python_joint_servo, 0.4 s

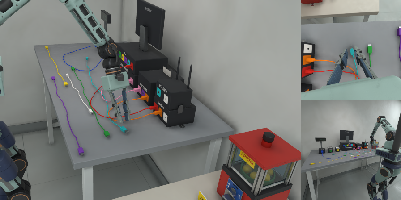R joints 20 44 -3 100 -44 27 91, 536 -309 915, 12 -42 -90, -96 -27 0, 26. Torso joints 419. Base. Camera 156 -1297 1547, 40 79 -46, 91 -41 8
arm.servo_j([0.349, 0.769, -0.047, 1.740, -0.775, 0.470, 1.590])
arm.gripper.move(0.026)
torso.move(0.419)
base.move(0.000, 0.000, 0.000)

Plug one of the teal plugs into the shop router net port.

arm.servo_j([0.339, 0.778, -0.058, 1.746, -0.785, 0.454, 1.602])
